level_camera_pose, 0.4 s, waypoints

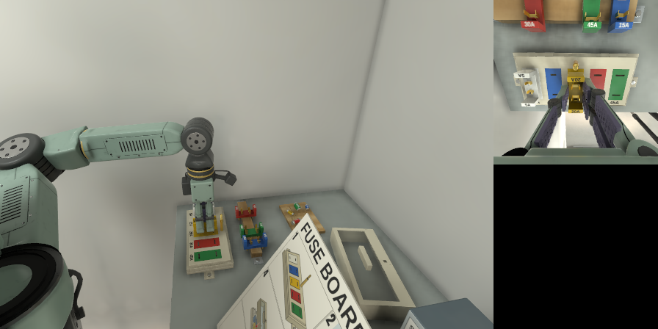R -104 464 556, 0 100 0, 20 0 -98, 23. Base. Camera 524, 1 46 89, 100 -2 0
R474616389500600500520500402023 B500500500

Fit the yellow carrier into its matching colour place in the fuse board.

R474618389500600500520500402000
